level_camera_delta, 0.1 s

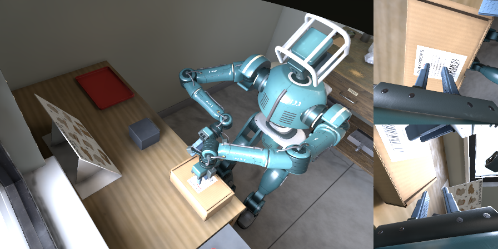R 129 979 730, -70 42 -57, -33 -91 -27, 33. L 174 1004 611, 0 100 0, 78 0 63, 28. Base. Camera 1957, 8 74 67, 99 -11 0

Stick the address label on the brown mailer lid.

R462479529513500484528 L517507512500500500501 B500500500
